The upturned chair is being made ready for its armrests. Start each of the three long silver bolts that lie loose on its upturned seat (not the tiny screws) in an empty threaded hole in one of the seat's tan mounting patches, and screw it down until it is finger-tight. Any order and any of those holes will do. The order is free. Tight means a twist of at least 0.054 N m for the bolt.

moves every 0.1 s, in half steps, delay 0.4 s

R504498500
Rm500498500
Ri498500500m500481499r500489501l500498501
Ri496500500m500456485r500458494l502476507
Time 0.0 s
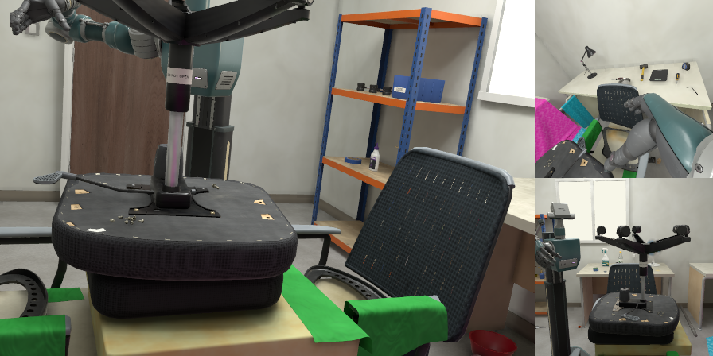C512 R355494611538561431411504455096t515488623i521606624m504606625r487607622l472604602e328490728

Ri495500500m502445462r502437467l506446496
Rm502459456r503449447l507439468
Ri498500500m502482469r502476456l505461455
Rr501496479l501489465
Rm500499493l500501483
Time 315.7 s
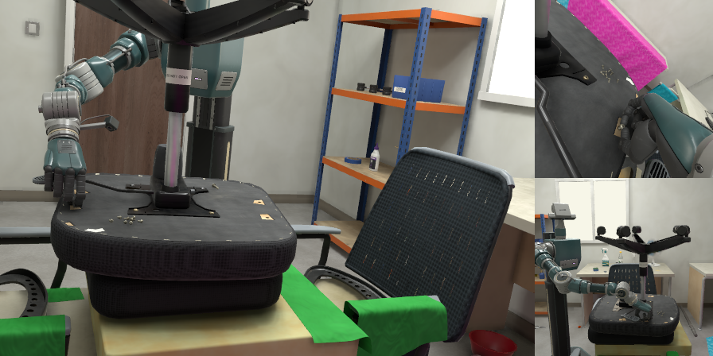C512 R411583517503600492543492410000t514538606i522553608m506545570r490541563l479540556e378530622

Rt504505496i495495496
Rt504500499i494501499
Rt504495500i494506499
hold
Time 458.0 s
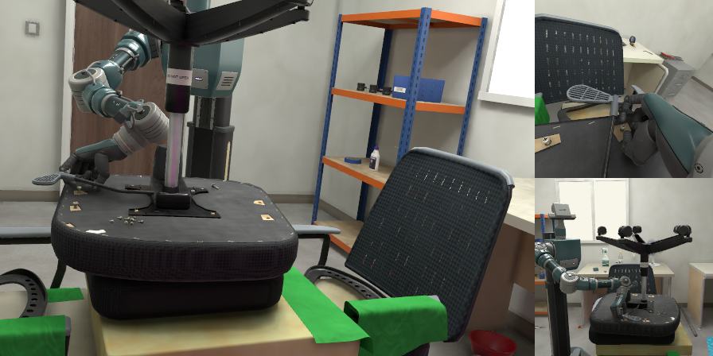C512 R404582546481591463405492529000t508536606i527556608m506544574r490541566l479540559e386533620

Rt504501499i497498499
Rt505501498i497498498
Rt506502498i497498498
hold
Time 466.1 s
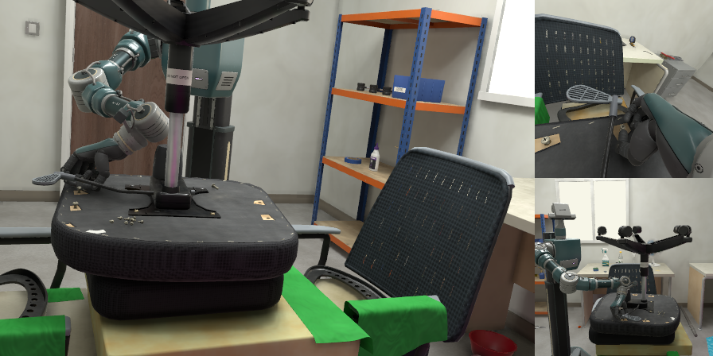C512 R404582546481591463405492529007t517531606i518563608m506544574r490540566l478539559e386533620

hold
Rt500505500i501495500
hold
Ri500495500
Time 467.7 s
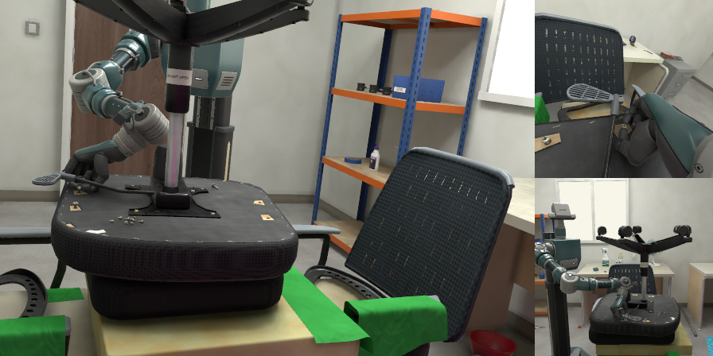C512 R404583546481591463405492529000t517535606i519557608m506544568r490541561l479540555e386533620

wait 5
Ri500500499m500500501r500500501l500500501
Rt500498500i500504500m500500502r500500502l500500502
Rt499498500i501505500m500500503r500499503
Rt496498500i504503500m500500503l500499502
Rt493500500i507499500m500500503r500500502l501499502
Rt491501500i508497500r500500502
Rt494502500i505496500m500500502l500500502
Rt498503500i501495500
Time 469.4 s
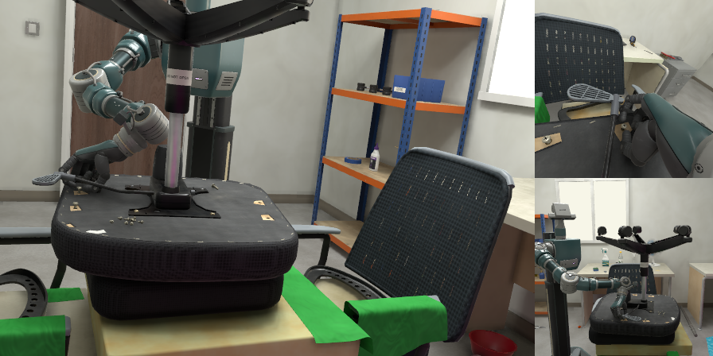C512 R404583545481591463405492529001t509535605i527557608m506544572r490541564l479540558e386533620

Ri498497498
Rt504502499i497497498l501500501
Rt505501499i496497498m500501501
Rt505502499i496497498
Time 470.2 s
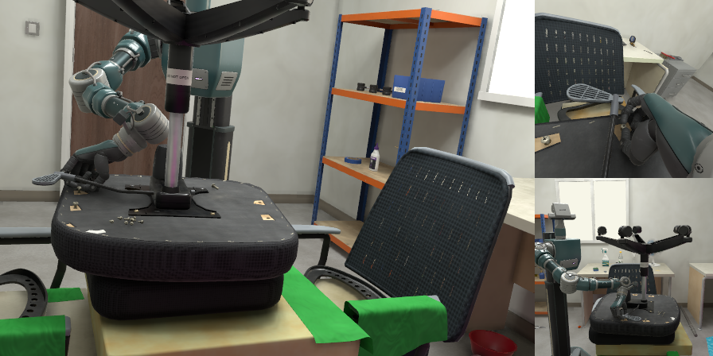C512 R404583546481591463405492529000t514537605i520556608m506544574r491541565l479540559e386533620

Rt503497500i499505500
Rt502497500i499505500
Rt498498500i502503500
Rt493500500i505500500
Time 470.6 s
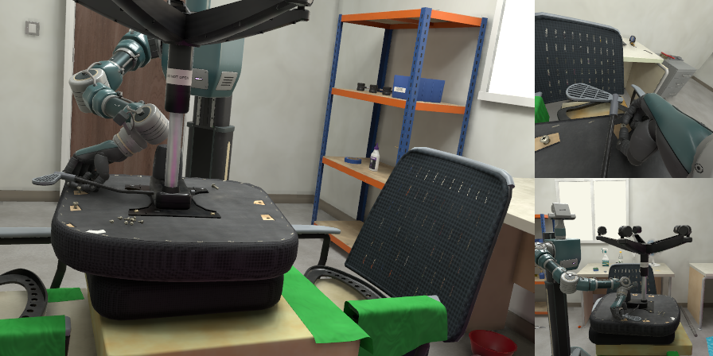C512 R404583546481591463405492529001t518535605i519557608m506545574r491541565l479540559e386533620

Rt490501500i508498500
Rt491502500i508497500
Rt496503500i504496500
Rt501505500i499494499
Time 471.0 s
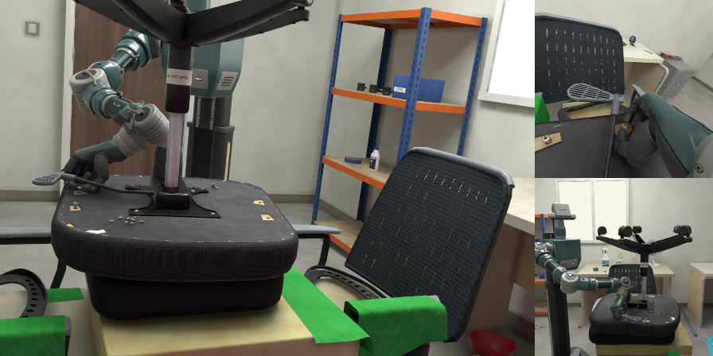C512 R404583545481591463405492529005t517533605i521561608m506545574r491541565l479540559e386533620

Rt504506499i496493498
Rt504505499
Rt503503499i497497499
Rt503502499
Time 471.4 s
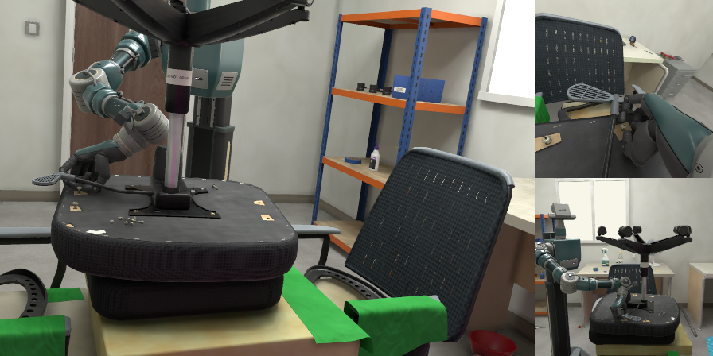C512 R404583545481591463405492529000t509536605i527556608m506545574r491541565l479540559e386533620

Rt504502499i497497499
Rt505501499i497497498
Ri496497498
Rt505502499
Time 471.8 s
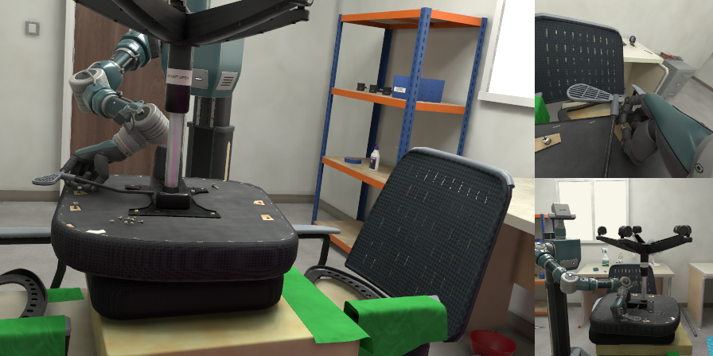C512 R404583545481591463405492529000t512538605i525554608m506545574r491541565l479540559e386533620

R502500501t505503498i498497498
Ri499497498
Rt503499500i499501500
Rt502498500i499503500
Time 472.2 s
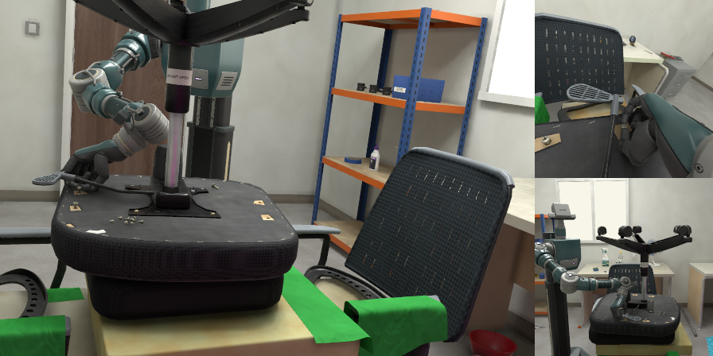C512 R404583545481591463405492529000t515536606i520556608m506545574r491541565l479540559e386533620

Rt502497500i499505500
Rt499498499i500504499
Rt495499500i504502500
Rt491501500i508498500
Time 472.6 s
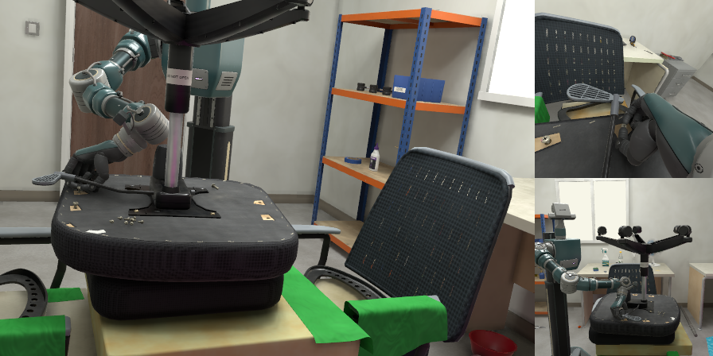C512 R404583545481591463405492529001t519535606i519557608m506545574r491541565l479540559e386533620

Rt491502500i509496500
Rt494503500i505496499
Rt498504500i500495499
Rt502505500i496494499
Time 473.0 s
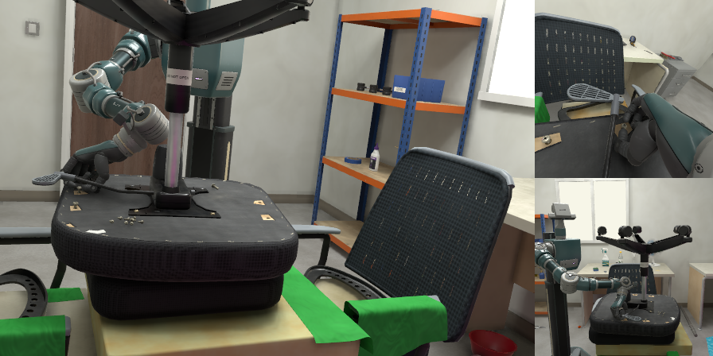C512 R404583545481591463405492529004t513533605i524560608m506545574r491541565l479540559e386533620

Rt504506499i496494499
Rt504503499
Rt504502499
Ri497497498
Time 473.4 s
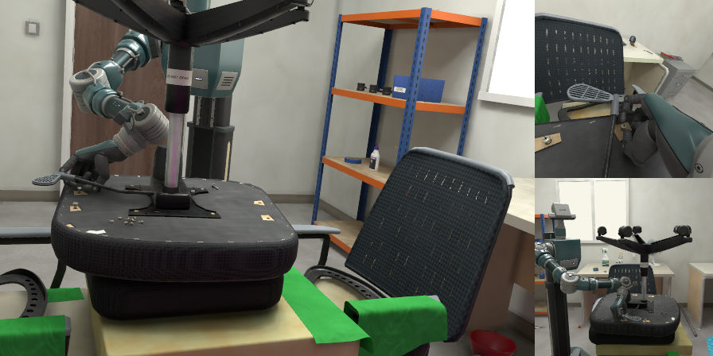C512 R404583545481591463405492529000t509537605i526555607m506545574r491541565l479540559e386533620

Rt505501499i497498498
Ri497498498
Rt505502498i497497498
Rt505503498i497497498
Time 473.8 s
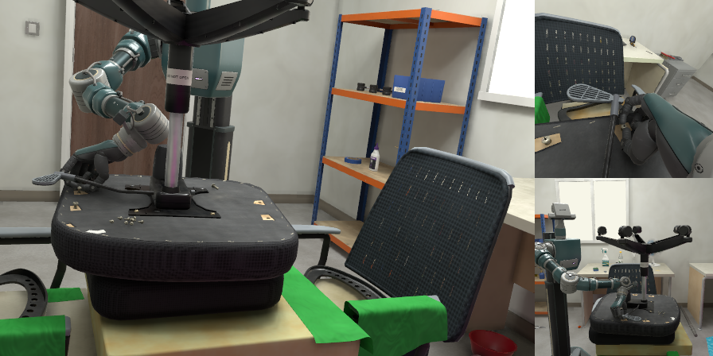C512 R404583545481591463405492529000t512538605i524554608m506545574r491541565l479540559e386533620

Rt505503498
hold
Rt502499500i499502500
Rt501497499i499505500
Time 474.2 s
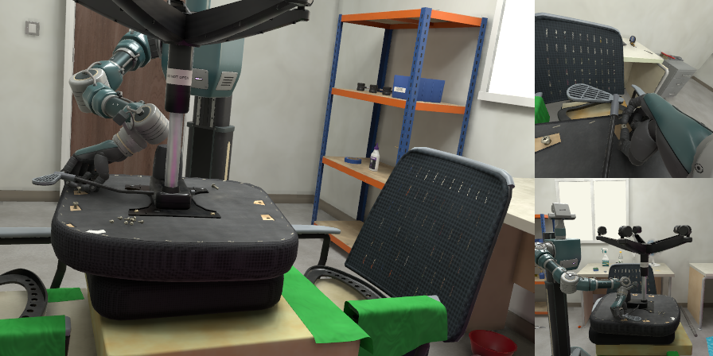C512 R404583545481591463405492529000t516536605i520556608m506545574r491541565l479540559e386533620

Rt501497500
Rt497498500i502503500
Rt493500500i507500500
Rt490502500i509497500
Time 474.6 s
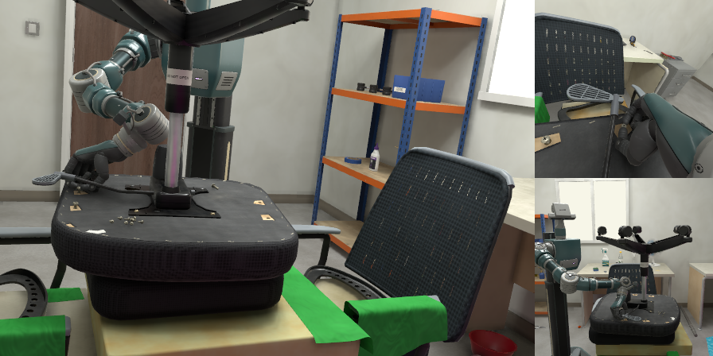C512 R404583545481591463405492529003t519534605i518559607m506545574r491541565l479540559e386533620

Rt492503500i507496500
Rt497503500i502495500
Rt501505500i498494499
Rt504506499i496494498
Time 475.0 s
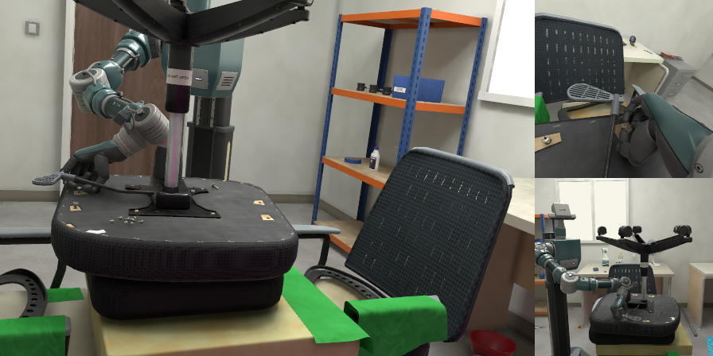C512 R404583545481591463405492529004t512533605i525560608m506545574r491541565l479540559e386533620

Rt504504499
hold
Rt504502499i498497499
Rt504501499i497498499
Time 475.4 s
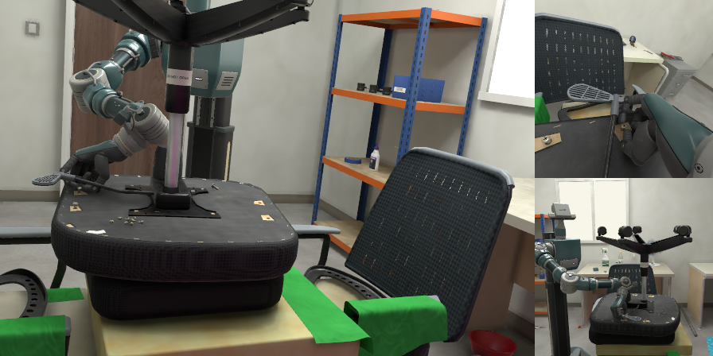C512 R404583545481591463405492529000t510538605i526554607m506545574r491541565l479540559e386533620

Rt505501499
Rt505502499i496497498
Rt505502499i497497498
Rt505503498i497497498
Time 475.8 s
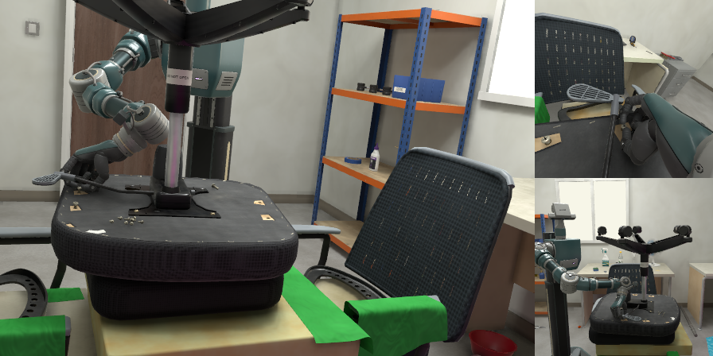C512 R404583545481591463405492529000t512538605i524555608m506545574r491541565l479540559e386533620

hold
Rt502499500i499501500
Rt502498500i500504500
Rt501497500i499505500
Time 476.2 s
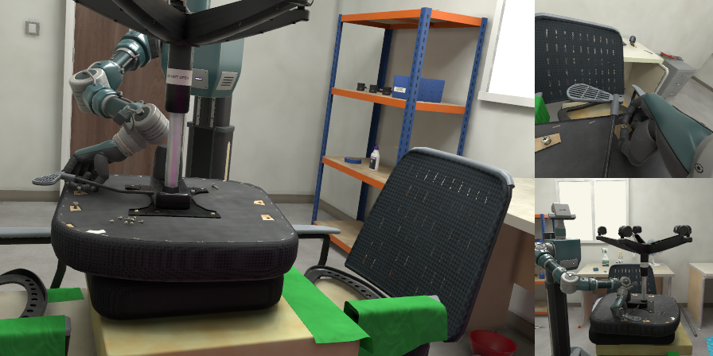C512 R404583545481591463405492529000t516536606i519556608m506545574r491541565l479540559e386533620

Rt499498500i501504500
Rt495499500i505501500
Rt491501500i508498500
Rt490502500i508496500
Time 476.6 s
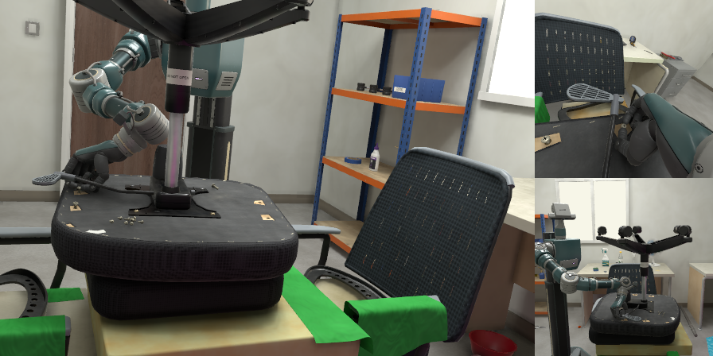C512 R404583545481591463405492529004t519533606i518560608m506545574r491541565l479540559e386533620

Rt494503500i504496500
Rt500504499i500495499
Rt503506499i496494498
Rt504506499i496494498
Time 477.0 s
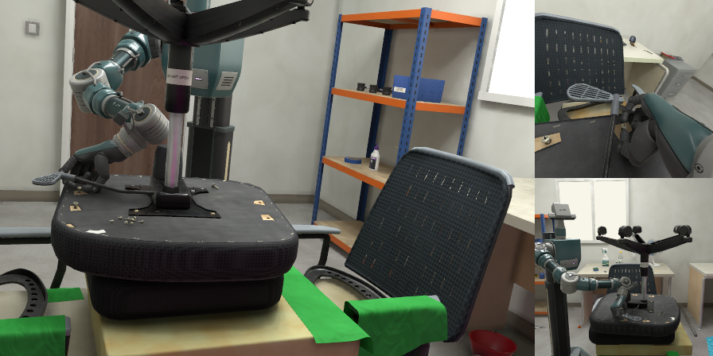C512 R404583545481591463405492529003t511534605i526559608m506545574r491541565l479540559e386533620

Rt503503500i497496499
Rt504502500i498497499
Rt504501499
Rt504501499i497498498
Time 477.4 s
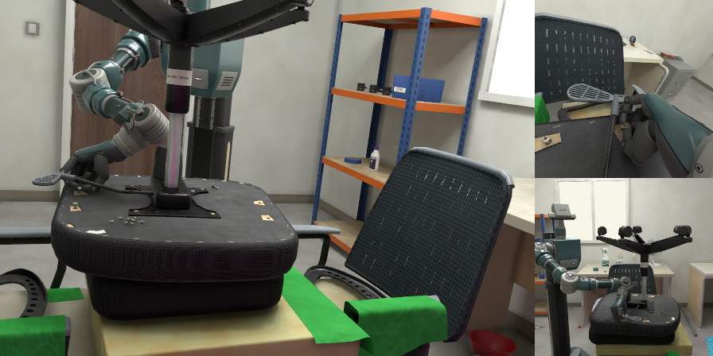C512 R404583545481591463405492529000t511539605i525554607m506545574r491541565l479540559e386533620

Rt505502498i497498498
Rt505502498i496497498
Rt505503498i497497498
Rt505503498
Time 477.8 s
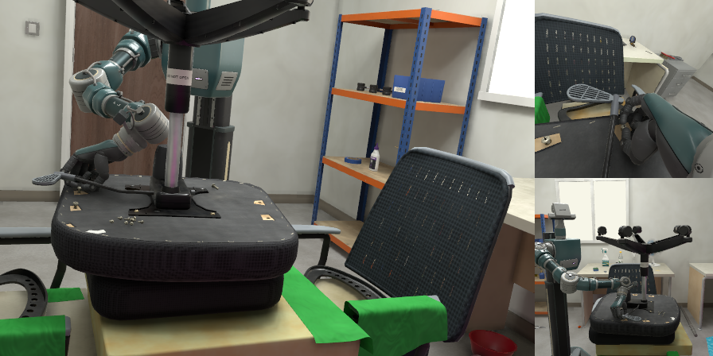C512 R404583545481591463405492529000t513537606i523555608m506545574r491541565l479540559e386533620

Ri500497499
Rt502499500i500503500
Rt501497500i499505500
Rt500497500i500505500
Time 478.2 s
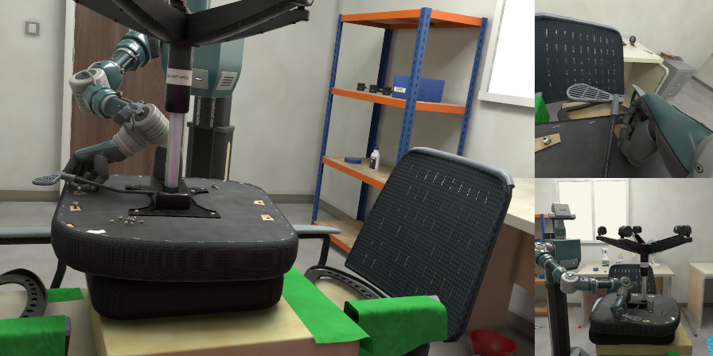C512 R404583545481591463405492529000t517536605i519556607m506545574r491541565l479540559e386533620

Rt496498500i503502500
Rt492500500i507499500
Rt490502500i508497500
Rt493503500i506496500
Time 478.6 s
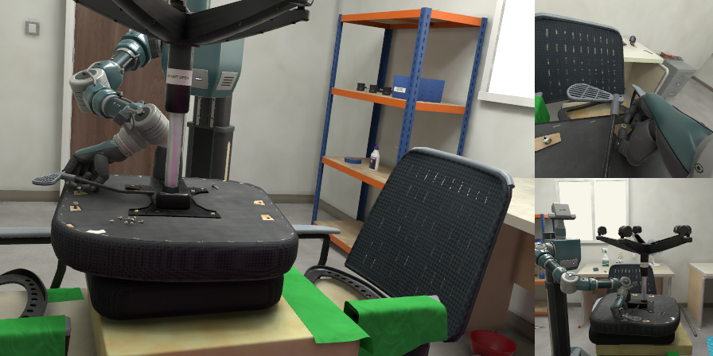C512 R404583545481591463405492529004t519533605i518560608m506545574r491541565l479540559e386533620

Rt498504500i502495500
Rt502505500i498494499
Rt504506499i496494498
Rt504504499
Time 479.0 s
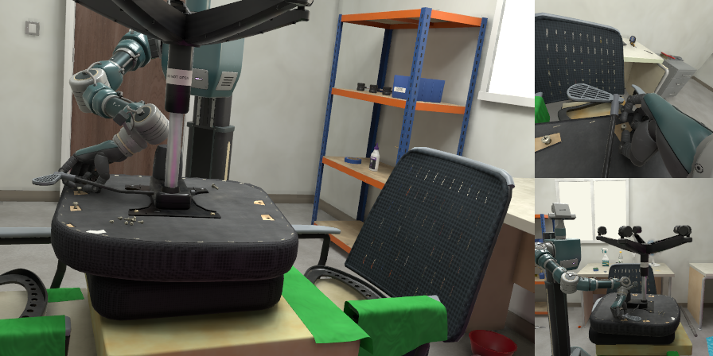C512 R404583545481591463405492529002t509534605i527558608m506545574r491541565l479540559e386533620

hold
Rt504501499i498497499
Rt504501499i497498499
Rt505501499i496498499
